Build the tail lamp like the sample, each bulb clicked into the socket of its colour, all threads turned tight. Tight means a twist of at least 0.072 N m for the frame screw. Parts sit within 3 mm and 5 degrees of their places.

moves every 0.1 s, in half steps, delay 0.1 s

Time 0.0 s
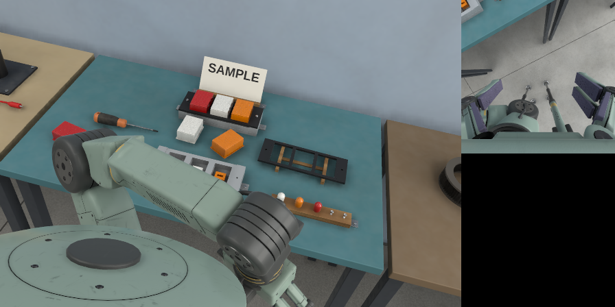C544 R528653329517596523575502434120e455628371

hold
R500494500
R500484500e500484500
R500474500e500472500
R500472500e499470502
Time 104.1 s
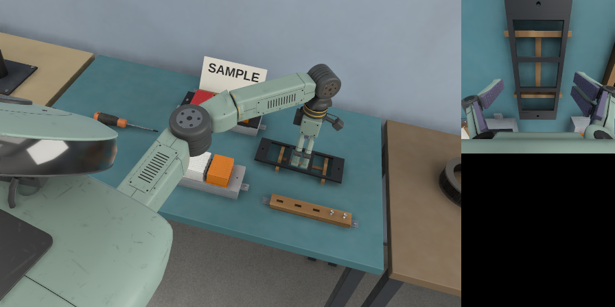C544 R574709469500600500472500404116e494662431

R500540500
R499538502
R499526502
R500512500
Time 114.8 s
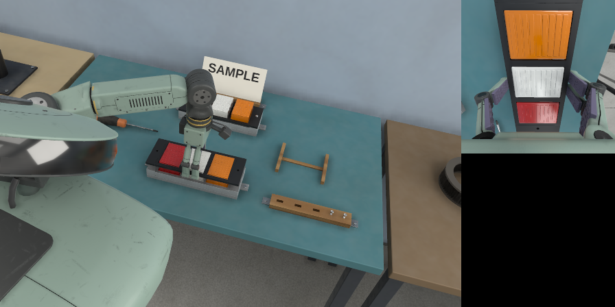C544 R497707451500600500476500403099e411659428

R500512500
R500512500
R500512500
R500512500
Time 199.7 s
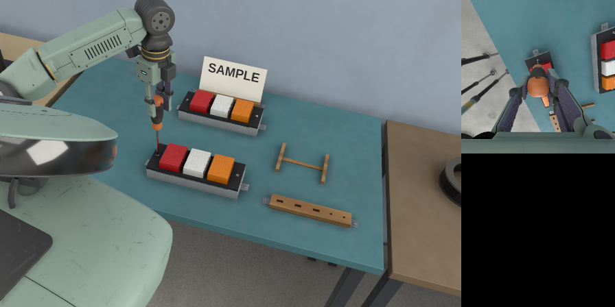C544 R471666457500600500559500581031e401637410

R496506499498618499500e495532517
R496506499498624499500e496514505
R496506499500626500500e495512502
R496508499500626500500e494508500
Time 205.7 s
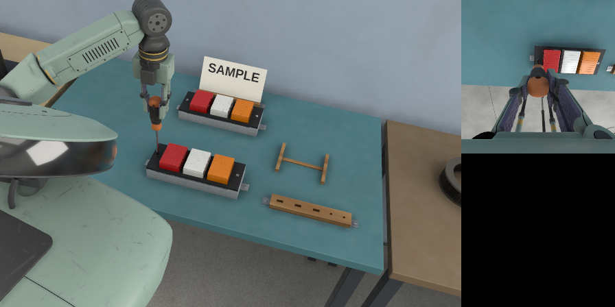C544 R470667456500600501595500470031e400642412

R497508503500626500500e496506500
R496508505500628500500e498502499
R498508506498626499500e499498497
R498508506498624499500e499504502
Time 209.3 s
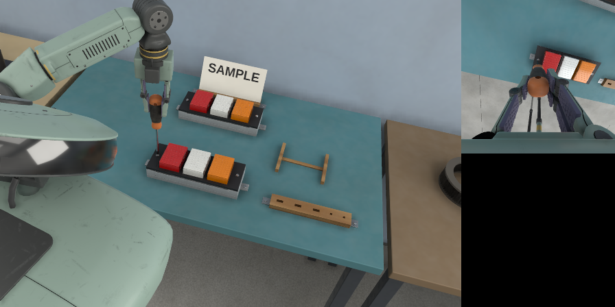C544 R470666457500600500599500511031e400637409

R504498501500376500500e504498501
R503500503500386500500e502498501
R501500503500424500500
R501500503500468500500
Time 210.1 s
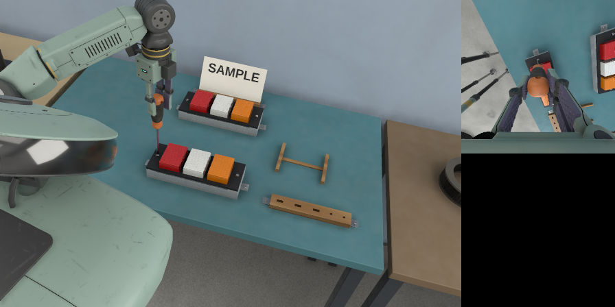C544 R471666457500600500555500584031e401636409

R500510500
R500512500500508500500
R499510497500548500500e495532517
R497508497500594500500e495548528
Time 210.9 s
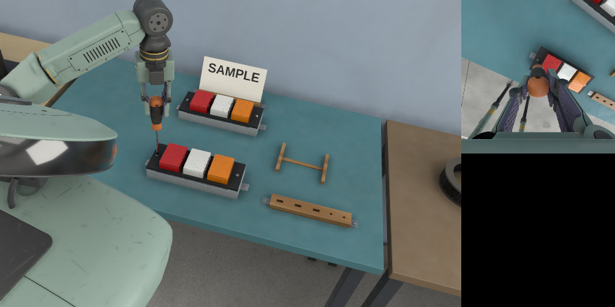C544 R470667456500600500599500514031e400642413

R495508502498628499500e493500495
R495508502498626499500e496504499
R495508502500624500500e497502497
R497508503500628500500e497500497
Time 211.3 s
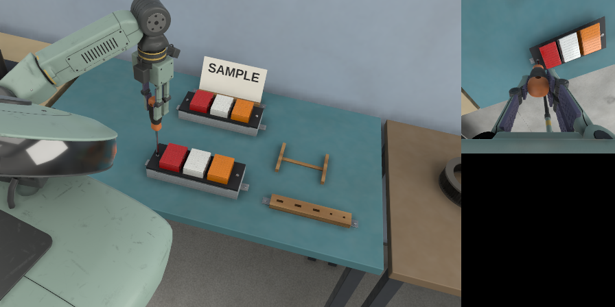C544 R469667457500600500574500433031e399643412

R498508506500628500500e499506504
R498508506497624501500e499506504
R500508506498626499500e499504502
R500508506500628500500e501504503
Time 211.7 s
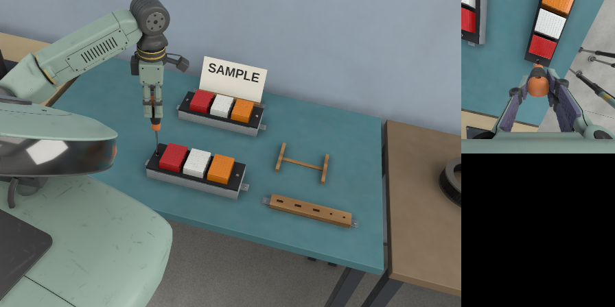C544 R469667457500600500495500400031e399643412

R502508505500626500500e501504503
R502508505500626500500e502504505
R504510506500628500500e502504505
R505510504500624500500e503502503
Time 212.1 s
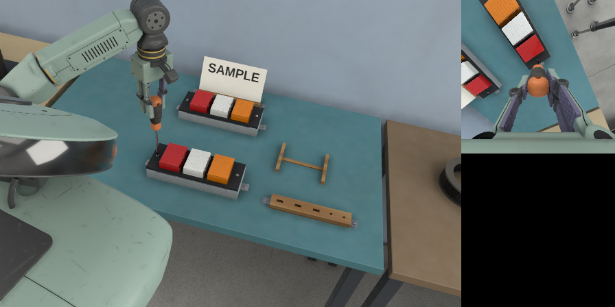C544 R469667458500600501420501440031e400643413

R506510502500624500500e502506505
R506510502500626500500e503502503
R506510500500626500500e504516512
R506508500500618500500e506530522
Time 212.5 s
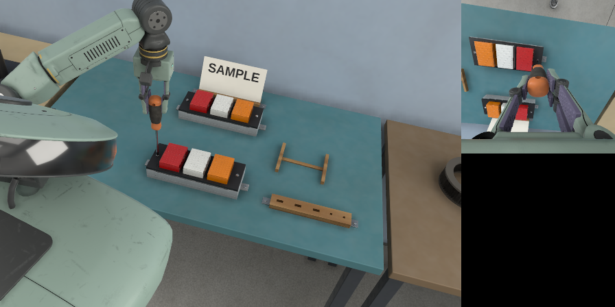C544 R470667459500600500403500523031e401643413

R504500500500578500500
R502492501498524499500
R497490501500462500500
R496492500500416500500
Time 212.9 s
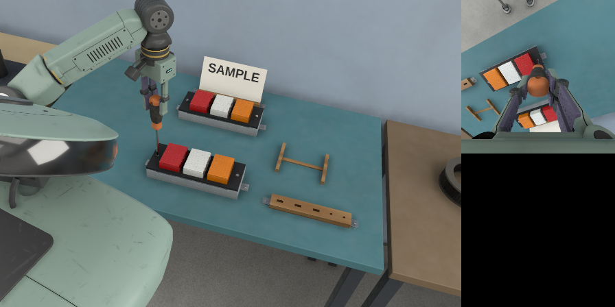C544 R471666459500600500420500559031e402646416

R494498500500390500500
R496500500500386500500
R496498499500386500500e494470476
R496498499500384500500e494488487
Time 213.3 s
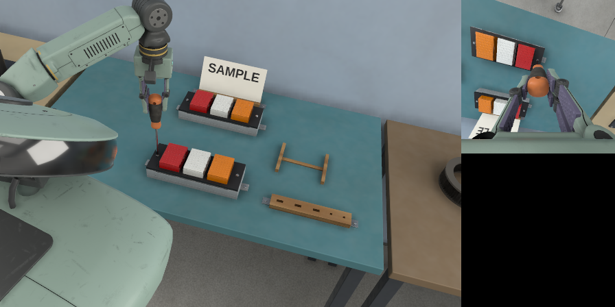C544 R470666459500600500401500488031e401639411

R494500498500386500500e495502496
R497500497500386500500e496498494
R498500495500386500500e497500497
R498498495500384500500e497500497
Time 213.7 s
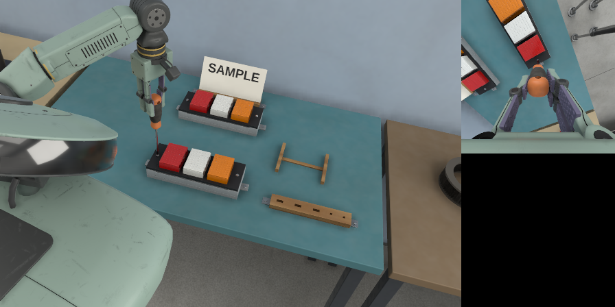C544 R469666458500600500440500420031e400637409

R500500496500384500500e497500497
R501500496500384500500e499502502
R502500494500384500500e499502502
R502500494500386500500e500500500
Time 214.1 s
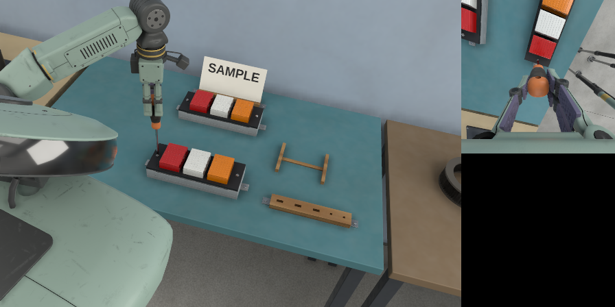C544 R469666457500600500518500402031e400637409

R504498495500386500500e501502503
R503500497500394500500e503492497
R503500499500430500500
R500500500500470500500
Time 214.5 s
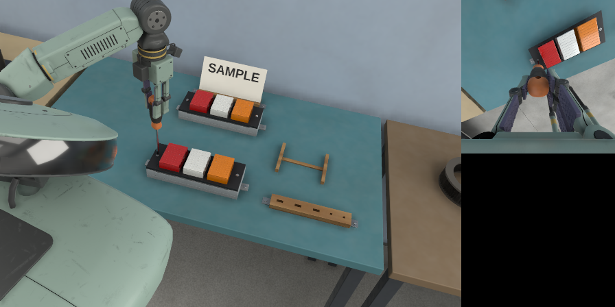C544 R469666457500600500581500441031e400637409

hold
hold
R500502500
R502506501
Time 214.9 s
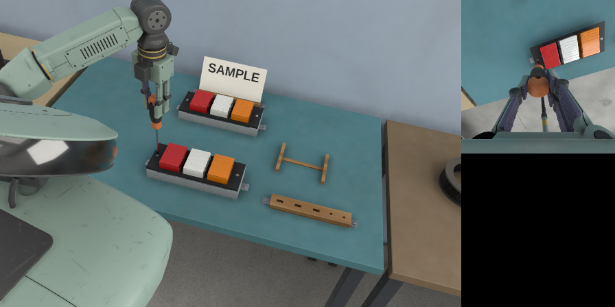C544 R469666457500600500584500446031e400636408

R502510501
R500512500500508500500
R500510500500548500500
R497508503500590500500
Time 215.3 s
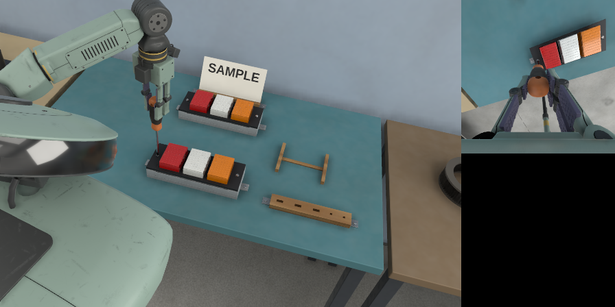C544 R470667457500600501581500442031e400637408

R496508505498608499500e498542527
R498508506498600499500e497522512
R499508504500578500500e498512506
R499508502500560500500e498512506
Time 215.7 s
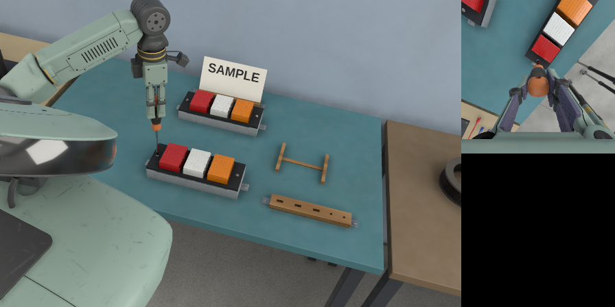C544 R469667457500600500527500404031e399642412

R499508502500550500500e497500497
R499508502500548500500e498496495
R501508503500546500500e499504502
R501508503500546500500e498512506
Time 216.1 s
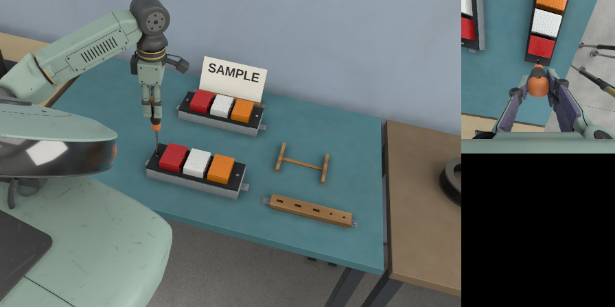C544 R469667457500600501494501400031e399642412

R501508503500546500500e499498497
R501508503500548500500e498496495
R501508503500548500500e499506502
R500508504500546500500
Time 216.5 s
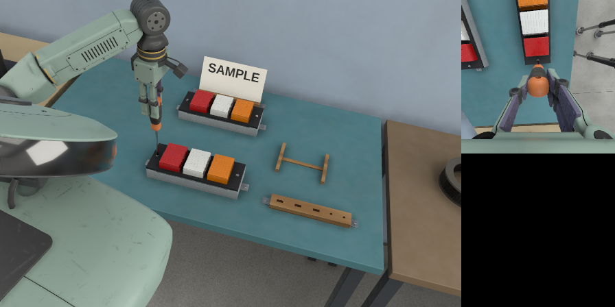C544 R469667458500600501465501406031e400642412

R499500502500498500500
hold
R501500498
hold
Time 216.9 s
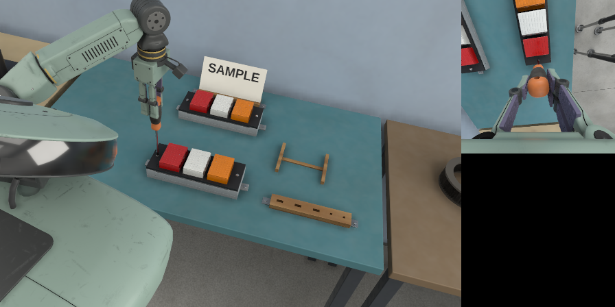C544 R469667458500600501463500407031e400642412

hold
R500496500
R499492502
R500486506
R498484516
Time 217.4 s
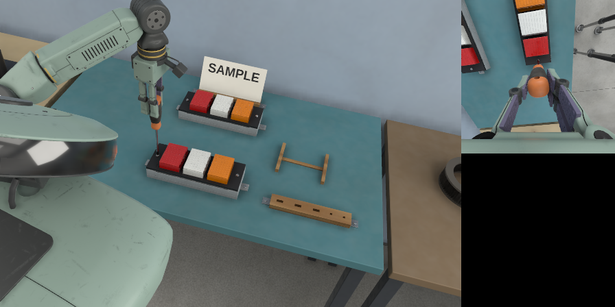C544 R469666458500600501463501407031e400641412

R494488543500496500500
R487496570499494497500
R483500597500492496500
R480500610500490496500
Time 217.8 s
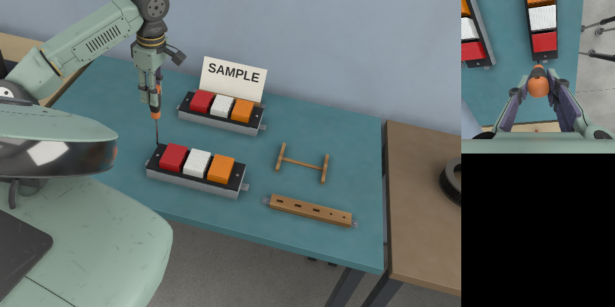C544 R467664468501600499465500406031e403641415

R481500608501488496500
R481504596501488496500
R484514573501488496500
R486528546500488496500
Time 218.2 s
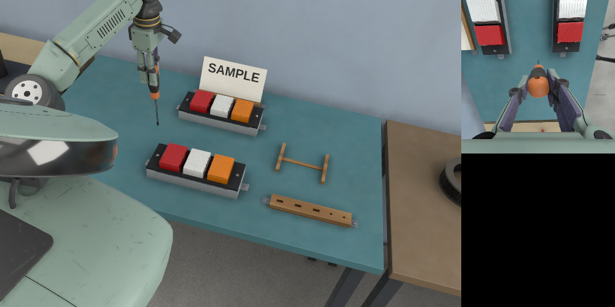C544 R463664489505600498473500404031e413642422

R489546523500490496500
R492556510500490496500
R495552502499490497500
R496536500499492497500
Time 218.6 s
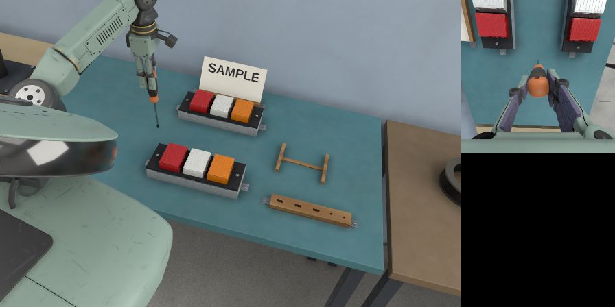C544 R461674494508600498480500402031e413647424

R498526499
R496520500
R483518504499500497500
R467522508
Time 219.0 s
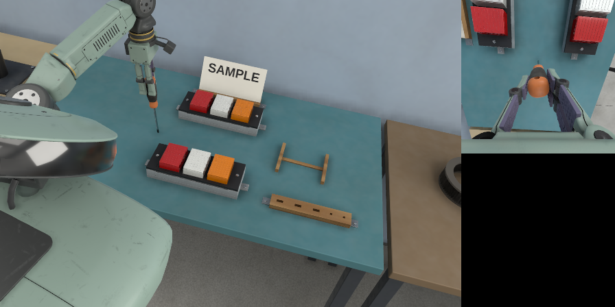C544 R461678494509600499483500402031e410650424

R446530511497500497500
R433538512498500495500
R426548514498500495500e463512479
R428556512496500499500e469510481
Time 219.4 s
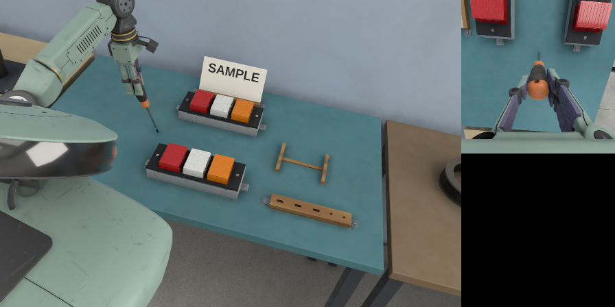C544 R449680496516599499483501401032e405653422

R435562513496500499500e472518484
R439562512497500497500
R441558509498500495500
R444560510500500496500
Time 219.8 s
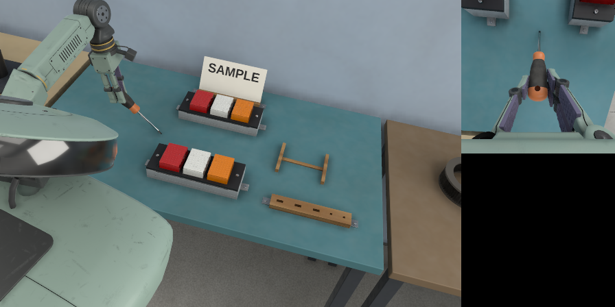C544 R436692498521598496483499401032e399657418

R449566510501500496500
R458568509500500496500
R465574506500500496500
R473572504500500496500
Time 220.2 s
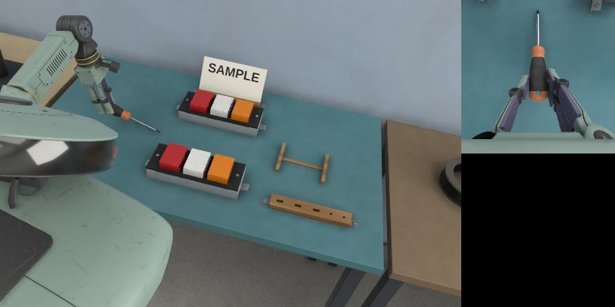C544 R427705500526596495483500402032e394665417

R482558502499500497500
R488540502
R495520502501500503500
R497508501501500503500
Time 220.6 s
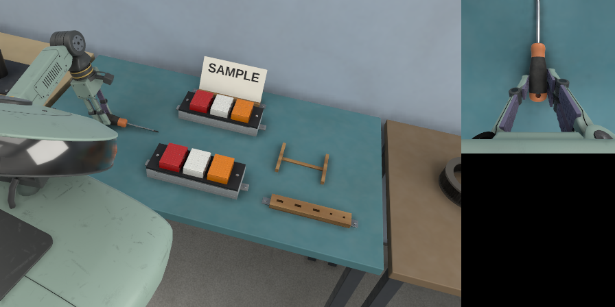C544 R424715500530595494483499402031e392672416

hold
hold
R500500500500500500500
hold
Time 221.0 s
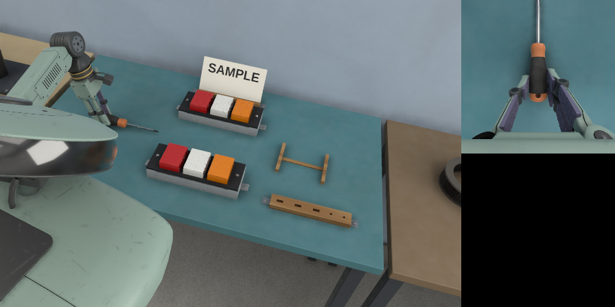C544 R424715500530595494482500402031e392673416

hold
hold
R500500500499500502515
hold
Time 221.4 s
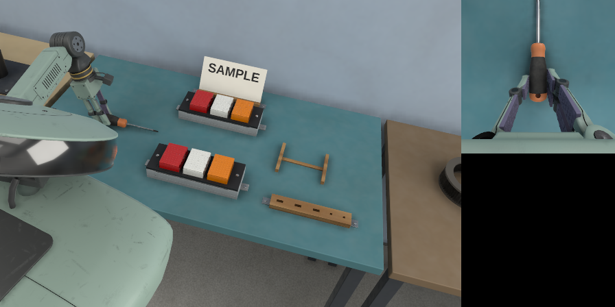C544 R423715500530595495482500402031e391673416

R500500500500500500500
hold
hold
hold
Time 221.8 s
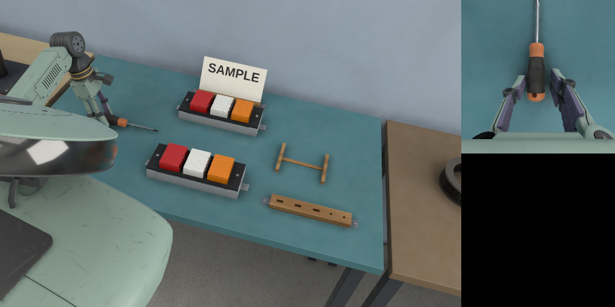C544 R423715500530595494483500402046e392673416

R499496502
R495484502501500503500
R488462502
R480430503
R477404504
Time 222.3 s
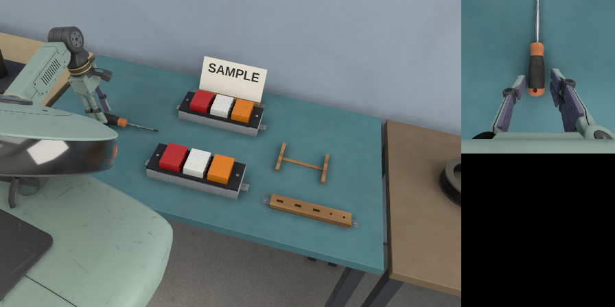C544 R422710501529596495482500402046e392671416

R477394504
R481406503
R484430502
R490458503
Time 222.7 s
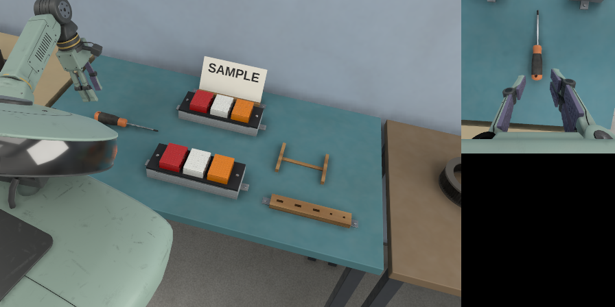C544 R417690502529596495483500402046e397660418

hold
hold
hold
hold
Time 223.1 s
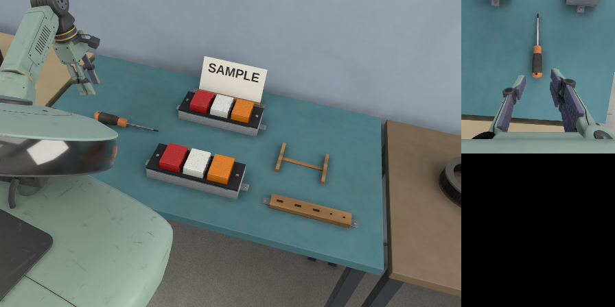C544 R417687502529596495482500402046e400657419

R500500500
hold
hold
hold
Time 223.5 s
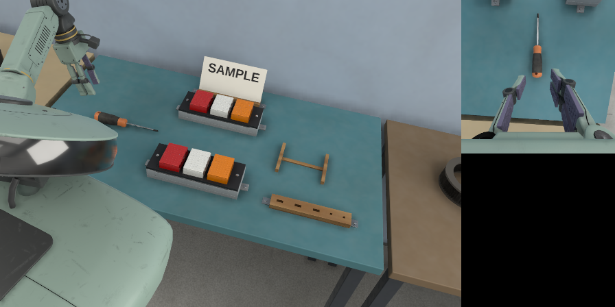C544 R417687502529596495482500402046e399657419

hold
hold
hold
hold
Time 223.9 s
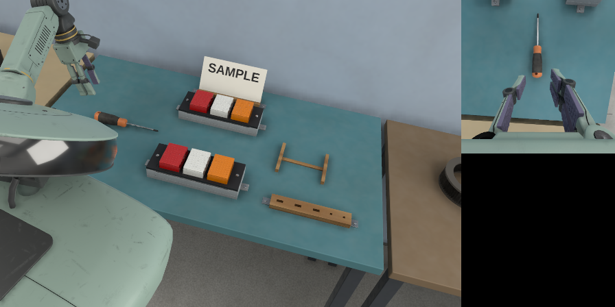C544 R417687502529596495482500402046e400657419

done
